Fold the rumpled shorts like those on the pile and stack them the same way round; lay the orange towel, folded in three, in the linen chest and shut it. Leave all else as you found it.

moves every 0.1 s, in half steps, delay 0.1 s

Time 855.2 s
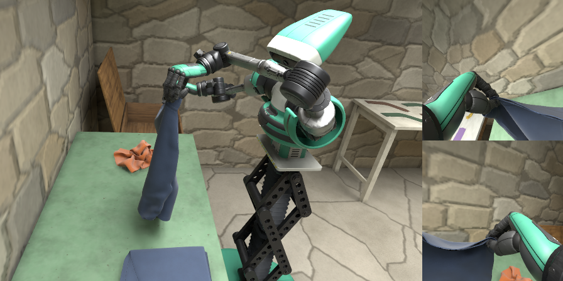C528 R468619547437571469423445532000t515538624i522550626m504548625r487547621l472548609e526636631 L478591480465589470576545546000t516463625i521448626m507451626r488453622l472451609e565557438

R514468520523484491500 L524520500504518499500
R514470520523486491500e494460519 L526518502504518499500
R514470517523486491500e493452522 L526520502504518499500
R514470517523486491500e495454521 L526520502504518499500
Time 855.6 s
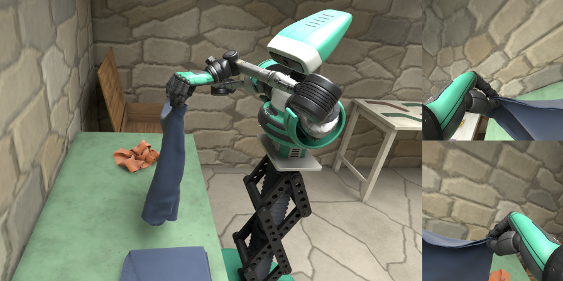C528 R471612552446581477416447511000t515539624i522550626m504548625r487547621l472548609e525625637 L484597480461590479582544536000t516463625i521448626m507451626r488453622l472451609e573563428

R516470516523484491500 L526518502502520499500
R516472516523484491500 L526518502502520499500
R516472516523486491500 L526518502504518499500
R518474515523486491500 L526518502504518499500
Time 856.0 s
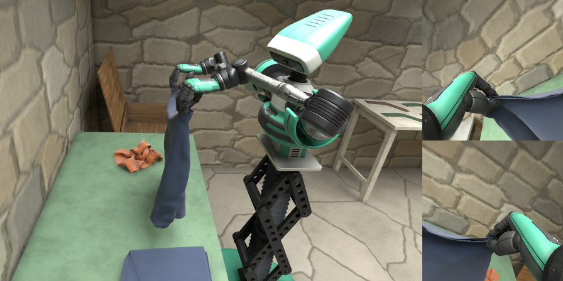C528 R474607555453587484413452495000t515539624i522550626m504548625r487547621l472548609e524620639 L489601481459590486587543525000t516463625i521448626m507451626r488453622l472451609e577568423

R514478510517488493500 L521514502504514499500
R510482508514492495500 L516508501503510500500
R505490504508496497500 L508504501
L503500500500502500500
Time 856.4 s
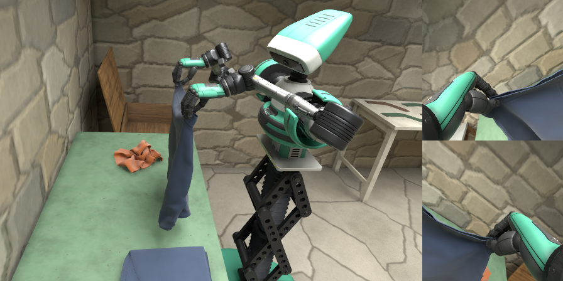C528 R477603558458590492411457482000t515539624i522550626m504548625r487547621l472548609e523615639 L493603481458590492589543518000t516463625i521448626m507451626r488453622l472451609e583574419

hold
hold
L500498500
hold
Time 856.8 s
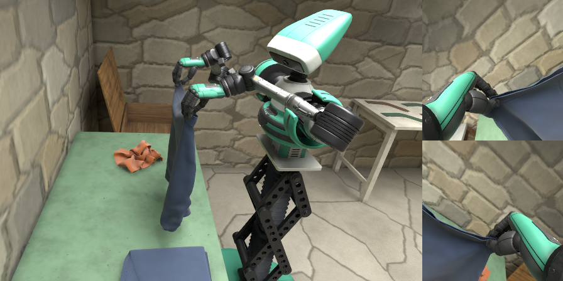C528 R477603558459591492411458482000t515539624i522550626m504548625r487547621l472548609e523615639 L493603481458590492589543518000t516463625i521448626m507451626r488453622l472451609e584574419

hold
hold
hold
hold
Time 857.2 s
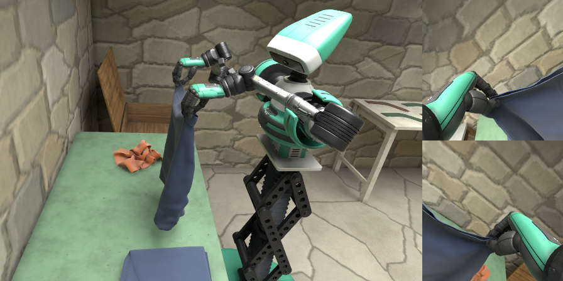C528 R477603558459591492411458482000t515539624i522550626m504548625r487547621l472548609e523615639 L493603481458590492589543518000t516463625i521448626m507451626r488453622l472451609e584574419

hold
hold
hold
hold
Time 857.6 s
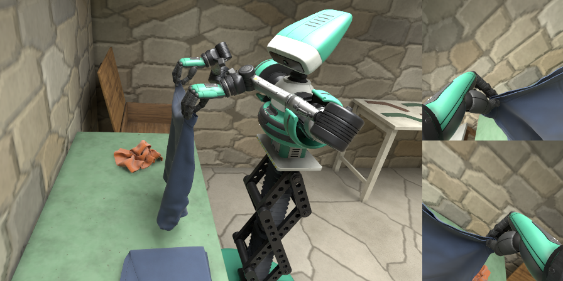C528 R477604558459591492411458482000t515539624i522550626m504548625r487547621l472548609e523615639 L493603481458590492589543518000t516463625i521448626m507451626r488453622l472451609e583574419

hold
hold
hold
hold
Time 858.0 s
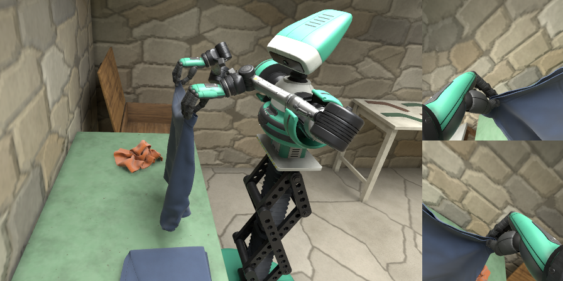C528 R477604558459591492411458482000t515539624i522550626m504548625r487547621l472548609e523615639 L493603481458590492589543518000t516463625i521448626m507451626r488453622l472451609e583574419

hold
hold
B494498500
B483495501
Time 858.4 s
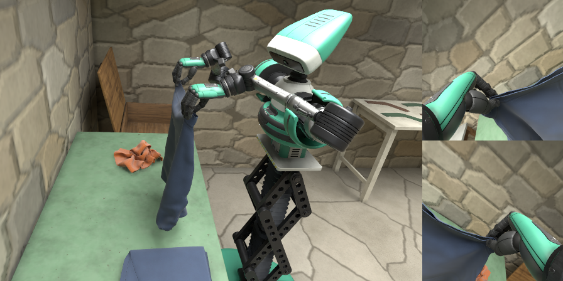C528 R477604558459591492411458482000t515539624i522550626m504548625r487547621l472548609e523615639 L493604481458591492589543518000t516463625i521448626m507451626r488453622l472451609e583574419

R508496504 B470492501
B459489502
B449487502
B443485502
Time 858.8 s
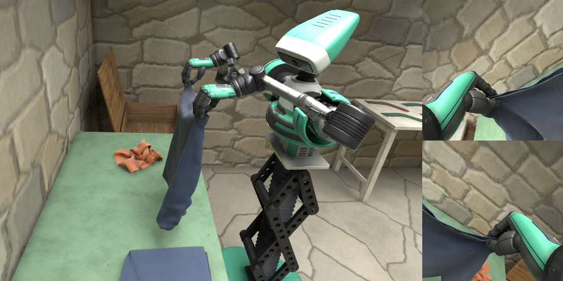C528 R489604563459591492411458482000t515539624i522550626m504548625r487547621l472548609e533615644 L505604487459591492589542519000t516463625i521448626m507451626r488453622l472451609e595574424

L507496503500500500500 B441484502
L500498500 B442484503
B446485503
B453487502
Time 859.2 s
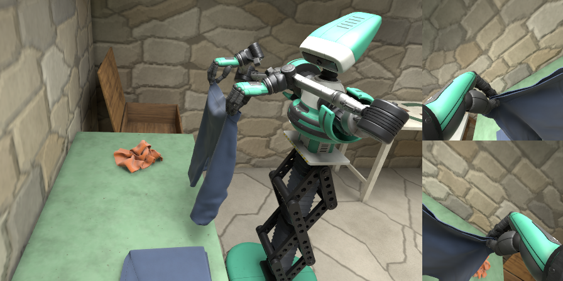C528 R515603574458591492411458481000t515539624i522550626m504548625r487547621l472548609e556615655 L531603498459591492589542519000t516463625i521448626m507451626r488453622l472451609e619574435

B463490501
B474493501
B486497501
hold
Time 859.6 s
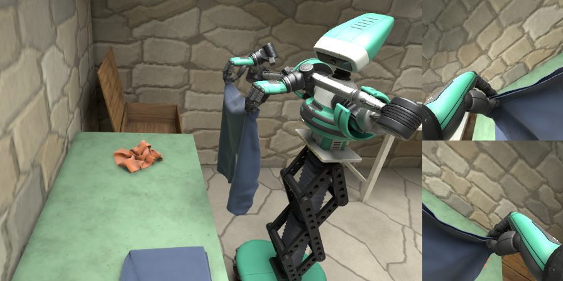C528 R530603581458590491412457481000t515539624i522550626m504548625r487547621l472548609e571615662 L546603505458590491588543519000t516463625i521448626m507451626r488453622l472451609e635574443

hold
L491504494
hold
hold
